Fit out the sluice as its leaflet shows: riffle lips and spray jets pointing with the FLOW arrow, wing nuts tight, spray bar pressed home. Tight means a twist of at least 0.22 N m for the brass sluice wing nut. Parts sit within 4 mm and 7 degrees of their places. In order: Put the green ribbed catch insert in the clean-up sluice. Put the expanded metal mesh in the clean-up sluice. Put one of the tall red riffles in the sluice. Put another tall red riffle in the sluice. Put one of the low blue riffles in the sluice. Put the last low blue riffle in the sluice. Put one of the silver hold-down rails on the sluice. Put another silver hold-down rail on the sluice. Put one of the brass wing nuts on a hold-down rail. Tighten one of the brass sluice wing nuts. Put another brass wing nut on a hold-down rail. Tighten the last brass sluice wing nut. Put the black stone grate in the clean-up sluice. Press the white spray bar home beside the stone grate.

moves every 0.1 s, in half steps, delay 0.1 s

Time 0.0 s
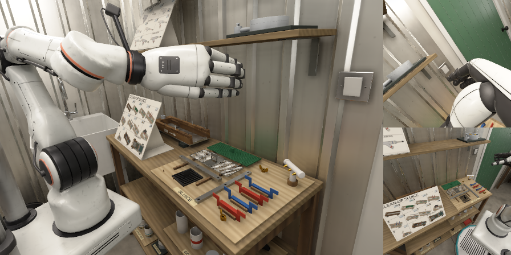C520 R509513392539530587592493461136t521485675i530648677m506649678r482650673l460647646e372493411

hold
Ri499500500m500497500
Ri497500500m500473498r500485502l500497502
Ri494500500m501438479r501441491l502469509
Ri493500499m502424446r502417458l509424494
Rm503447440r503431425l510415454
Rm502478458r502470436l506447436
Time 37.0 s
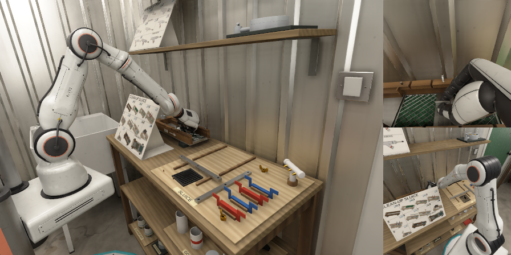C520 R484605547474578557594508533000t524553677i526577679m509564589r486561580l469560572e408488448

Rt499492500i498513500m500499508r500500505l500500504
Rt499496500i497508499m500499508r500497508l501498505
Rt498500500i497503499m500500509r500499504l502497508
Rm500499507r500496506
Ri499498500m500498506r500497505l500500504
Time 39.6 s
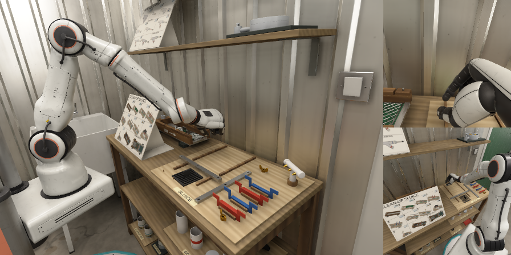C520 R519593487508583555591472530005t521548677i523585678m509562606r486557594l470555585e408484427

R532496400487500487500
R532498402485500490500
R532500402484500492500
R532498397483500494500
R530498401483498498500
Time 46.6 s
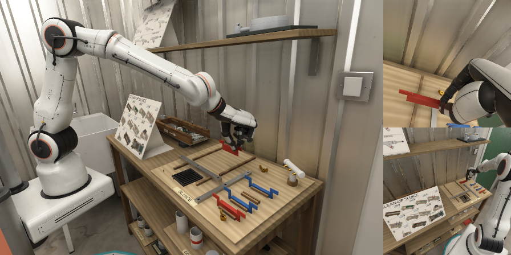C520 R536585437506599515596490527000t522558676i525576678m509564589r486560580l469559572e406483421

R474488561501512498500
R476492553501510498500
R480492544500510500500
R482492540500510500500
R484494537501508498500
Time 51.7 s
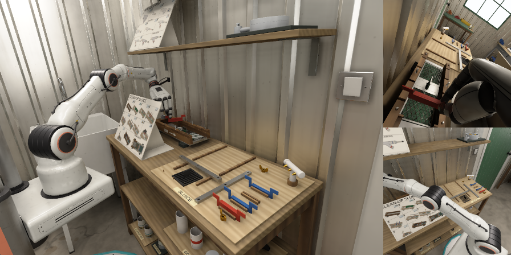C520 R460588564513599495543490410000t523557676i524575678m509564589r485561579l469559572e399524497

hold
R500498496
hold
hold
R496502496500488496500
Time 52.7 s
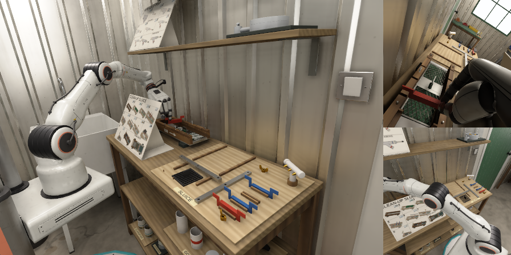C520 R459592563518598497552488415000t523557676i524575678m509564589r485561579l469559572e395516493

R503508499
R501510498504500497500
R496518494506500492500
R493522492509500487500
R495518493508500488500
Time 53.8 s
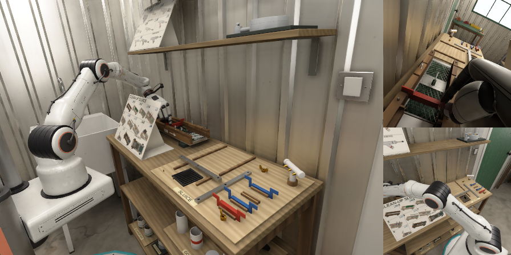C520 R458598563526597503551489415000t523557676i524575678m509564589r485561579l469559572e393513491

R501500498502502501500
R501504498
R501506498502502501500
R501508498
R501508498
R499510497
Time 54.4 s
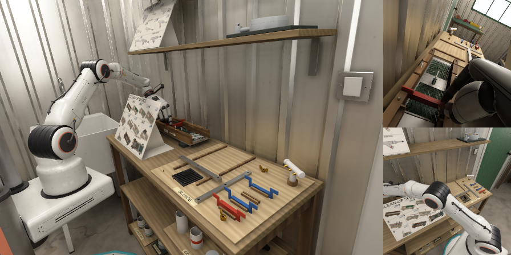C520 R459600563525597504550490414000t523557676i524575678m509564589r485561579l469559572e394514491

R499510497
R500510496
R500510496
hold
hold
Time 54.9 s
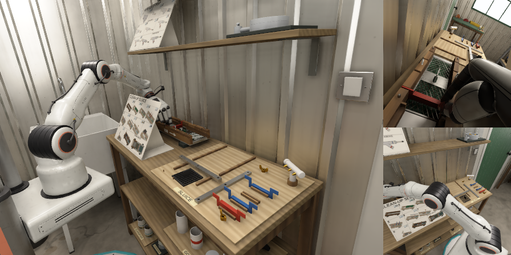C520 R459603563525597504550490414000t523557676i524575678m509564589r485561579l469559572e394514492

R499498497
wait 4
Rt502517494
Rt501510497i502488496
R501498498t500501500i500499500
R504498500t500499500i500501500
R506496501t500498500i500501500
R506496501t500498499i500501499
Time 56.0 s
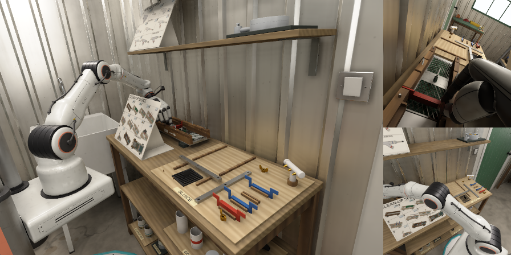C520 R459603564525597504550490414000t522555677i524578679m509564589r485561579l469559572e394515492

Rt501498500i500502500
Rt500492500i499508499m500500503r500499502l500499502
R501496498t499493501m500498510r500497509l501497508
Rt499496500i499505500m500499507r500499507l501498505
R501496498t499497500m499499510r500499504l502497505
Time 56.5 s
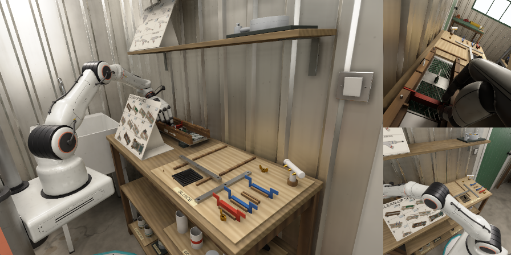C520 R460602564525597504550490414003t523550676i523585678m509562597r485558587l469557578e395515492

R499480497t498497500i499500500m499499507r500500503l501498504
R503462495m500498506l501498504
R524452479500496500500m500500503r500500503
R551452461499492502500m500501502r500500503l501500502
R572458446499488502500t501501500r500500503
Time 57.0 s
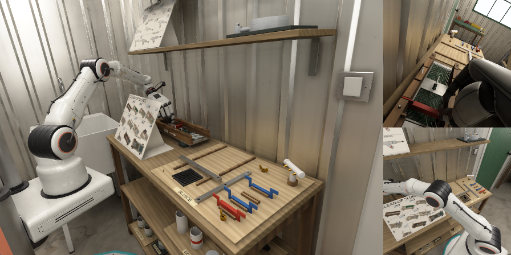C520 R465593560525597504553490416005t521547676i522585678m509562605r486558591l470554583e396509487

R581462438497486501500l500501502
R584468430496486503500r500499502
R583474428496484503500
R578478421497482501500
R571480413497480501500
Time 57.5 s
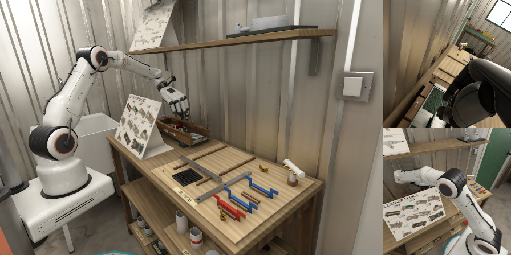C520 R488586542521598505565490425004t522548676i522585678m509562605r486557594l469555585e401498473

R563484406497478501500
R559486400497478501500
R554490397497476501500
R550490395497474501500
R546492395499474502500
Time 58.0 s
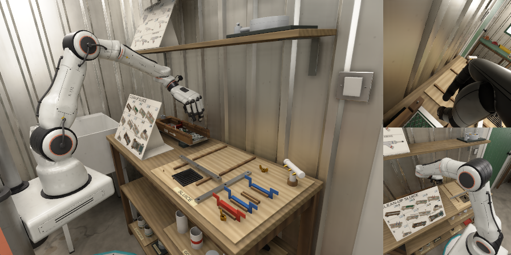C520 R504583516518598508581490442004t522548676i522585678m509562605r486557594l469555585e400487453

R542494394499474502500
R541496391497474501500
R540496395497474501500
R538496394499474502500
R533496394499474502500
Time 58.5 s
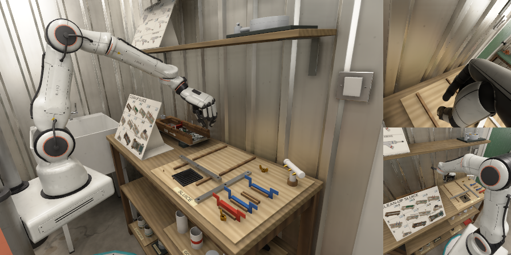C520 R516582488512599510593492465004t522548676i522585678m509562605r486557594l469555585e396481436

R528496404500478500500
R526498417498480499500
R523500429498482499500
R518500437500486500500
R514498446500488500500
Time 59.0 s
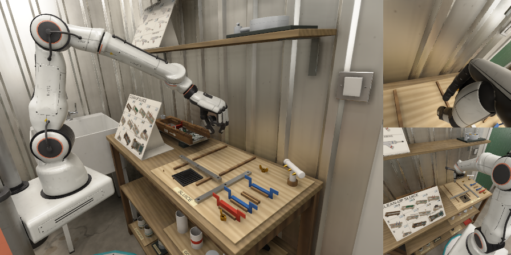C520 R523582467509599512598493483004t522548676i522585678m509562605r486557594l469555585e394480429

R514498451500488500500
R513498457500490500500
R511498461501492498500
R508498462501492498500
R507500463500492500500
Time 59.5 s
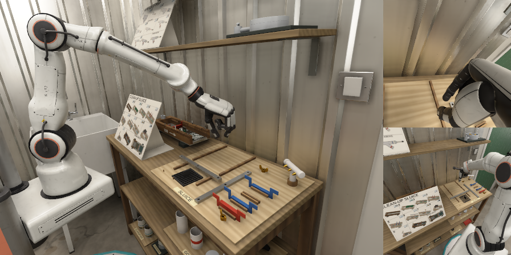C520 R527582455508599513599493493004t522548676i522585678m509562605r486557594l469555585e395480426

R509500464500490500500
R509500464500490500500
R507500463500492500500
R507500463500492500500
R508500462500490500500
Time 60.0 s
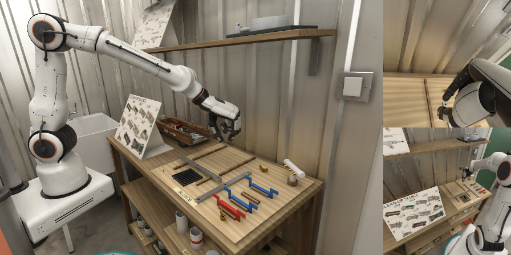C520 R530582445507599513600493502004t522548676i522585678m509562605r486557594l469555585e398481424

R506500461502490501500
R508500457502490501500
R510500454500490500500
R509502451500488500500
R507502445500488500500
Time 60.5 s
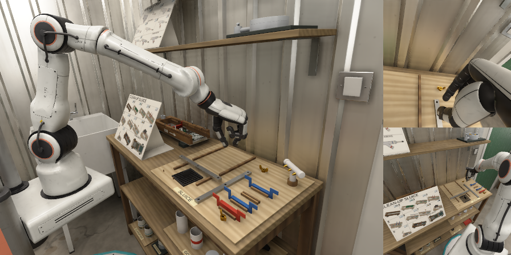C520 R533583433505599514599494512004t522548676i522585678m509562605r486557594l469555585e402482421

R510504436503486499500
R509506428503484499500
R507508419502482501500
R506510407502480501500
R501514400502480501500
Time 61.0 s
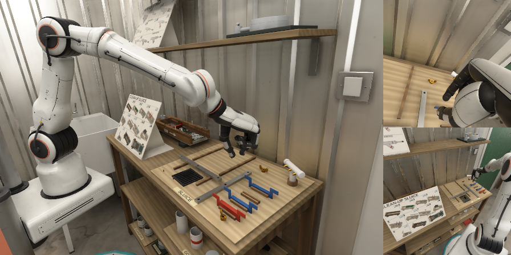C520 R535585412502599516596494528004t522548676i522585678m509562605r486557594l469555585e411486413

R492518395502482501500
R483524391503482499500
R477528394503484499500
R472530403500488500500
R473528410500488500500
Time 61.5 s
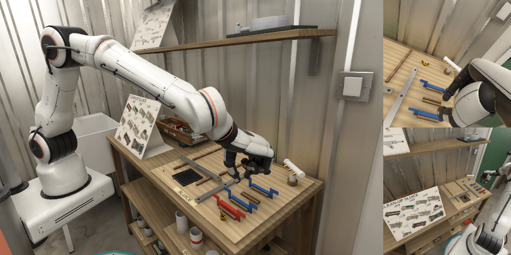C520 R532592383500598517590493543004t522548676i522585678m509562605r486557594l469555585e419493399

R477526426502490501500
R483524445501492503500
R489520468
R495516488
R498510499498500499500
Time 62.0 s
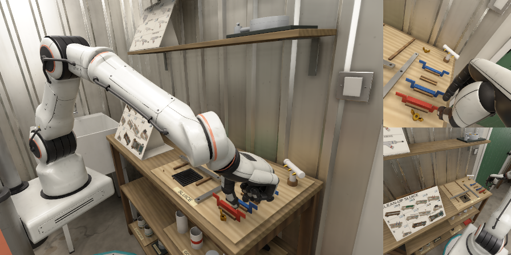C520 R528599370498598518587493549004t522548676i522585678m509562605r486557594l469555585e423499391

hold
hold
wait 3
R497498505
R496498507
hold
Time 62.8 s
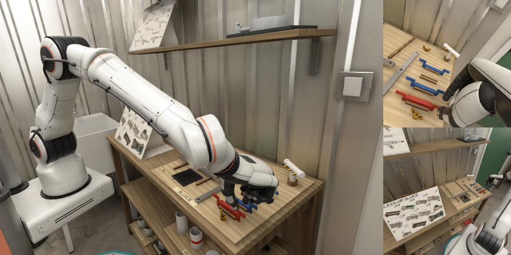C520 R528599370498598518587493549004t522548676i522585678m509562605r486557594l469555585e423499391

hold
hold
R500514504
R500528509
R497538514
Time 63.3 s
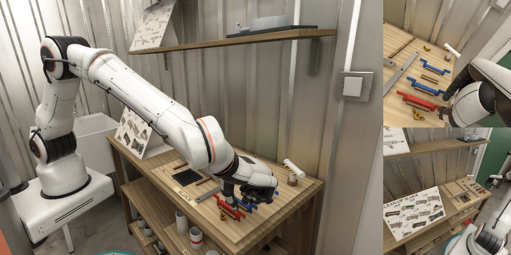C520 R528602371498598518587493549004t522548676i522585678m509562605r486557594l469555585e424499391

R496534516
R496528512
R498516508
R497508505
hold
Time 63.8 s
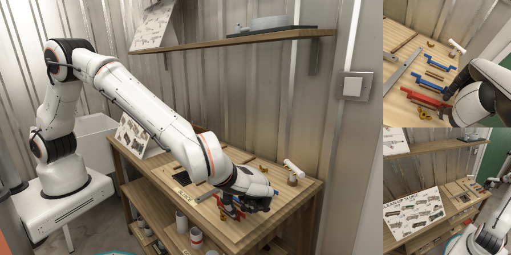C520 R527609374498598518587493549004t522548676i522585678m509562605r486557594l469555585e425500391

hold
R499498502
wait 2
Rt500504500i501496500
hold
Ri500496500
Rt500504500i500496500
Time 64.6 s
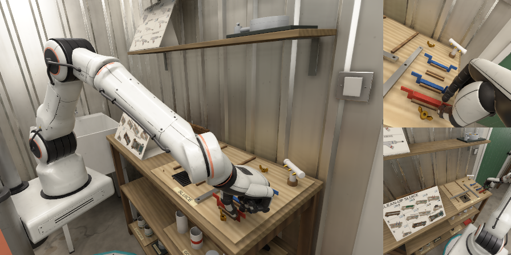C520 R527609374498598518587493549000t522552676i523581678m509562605r486557594l469555585e425500391

Ri500496500
Rt499504500i500496500
Rt499504500i500496500
Rt500501500i501495500
Rt501506498i501494498m500500499r500500499l501500499
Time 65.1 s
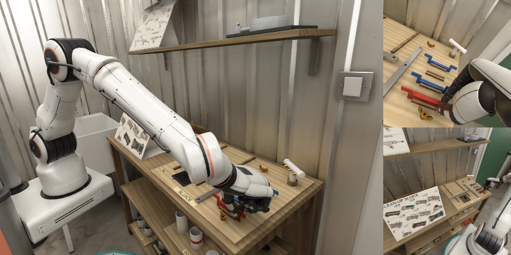C520 R527609374498598518587493549000t521555677i523577679m509562605r486557594l469555585e425500391

Rt501513495i502487494m500499495r500500496l501501496
Rt502520492i503483492
Rt502518493m500500495r500500496l501501496
R499496502i503482493m500500495r500500496l501501496
R499490502r500501496
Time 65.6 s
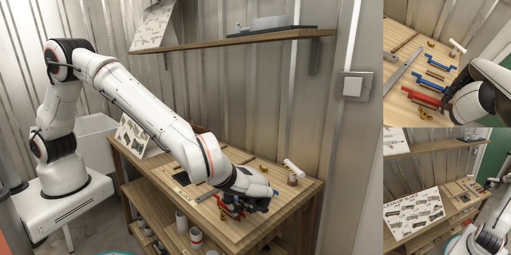C520 R527609374498598518587493549000t522557676i523576678m509562598r486557588l470557579e425500391

R499484502m500500496r500501496l500501497
R499476502m500500496r500501496l500501497
R500474500
R500476500m500500496r500501496l500501497
R499484502
